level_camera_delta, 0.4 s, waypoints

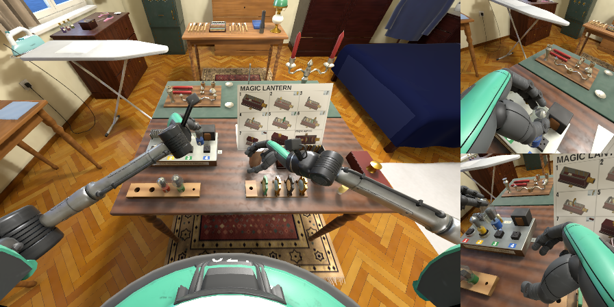R 65 435 316, -74 67 1, 2 1 100, 52, tips 15 13 124, 24 80 125, 6 80 125, -10 40 66, -21 39 60. L -129 399 454, 39 68 63, 82 6 -57, 19, tips 15 -28 124, 23 -60 125, 6 -64 125, -10 -42 56, -22 -42 51. Base. Head 0 50. Camera 641, 0 78 63, 100 0 0

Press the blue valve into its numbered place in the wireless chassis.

R500500500500500500501t500500500i500500500r500500500l501499500 L518546539501500500485t500491498i500502499m499507497r500499500l500500500 B500500500
